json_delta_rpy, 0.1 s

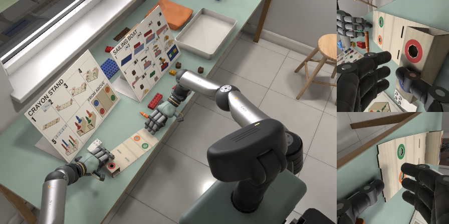R 619 -235 32, 0 83 -56, 2 56 83, 24, tips 0 -22 145, 23 20 147, 0 20 147, -23 20 147. L 628 23 72, 9 -84 -54, -4 54 -84, 7, tips 0 13 145, 23 -11 147, 0 -11 147, -23 -11 147. Base. Camera -32 379 1336, 41 -45 -79, -71 -71 3

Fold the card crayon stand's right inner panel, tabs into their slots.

{"right": {"position": {"x": -0.4, "y": 0.7, "z": 0.1}}, "left": {"grip": 0.23}}
